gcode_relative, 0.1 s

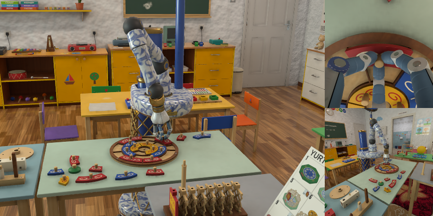R 336 -39 790, -9 17 -98, 100 5 -9, 9, tips 0 -12 146, 10 7 147, -11 6 146. Base. Camera 1965 -417 1480, -93 21 -31, 22 98 1

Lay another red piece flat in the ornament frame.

G91 G1 X0.3 Y0.4 Z-1.6 A-1.4 B-1.0 C0.2 S0.0
